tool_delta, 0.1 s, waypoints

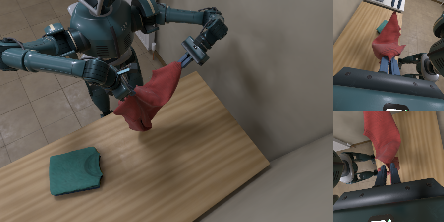R -73 729 431, 39 88 25, 54 0 -84, 13. L 107 744 555, -65 63 -42, -55 -1 84, 5. Base. Camera 2010, 7 90 43, 100 -8 0

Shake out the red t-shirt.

R500499499501499500530 L505500497501502500501 B500500500
